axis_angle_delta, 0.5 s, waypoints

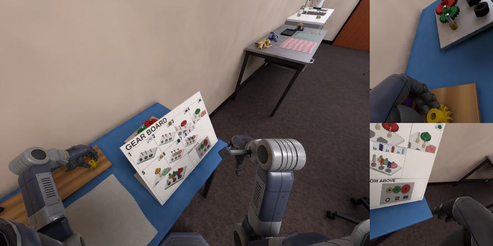R 387 -181 1010, 0 0 -100, 100 0 0, 96, tips 15 -12 123, 21 106 124, 4 106 125, -13 107 122, -28 104 102. L 439 440 875, 0 1 -100, -98 22 0, 16, tips 15 -32 124, 24 -64 125, 6 -63 125, -10 -40 63, -21 -39 57. Base. Head 0 46. Camera 113 1 1477, 70 0 -72, 0 -100 0

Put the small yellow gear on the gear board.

left position: 0.0 0.0 1.6; gripper: 0.2; thumb: 0.1 -1.4 -0.4; index: -0.1 0.7 -0.2; middle: 0.0 0.8 -0.3; ring: 0.0 0.0 -0.5; little: 0.0 -0.1 -0.4
base: 0.0 0.0 0.0
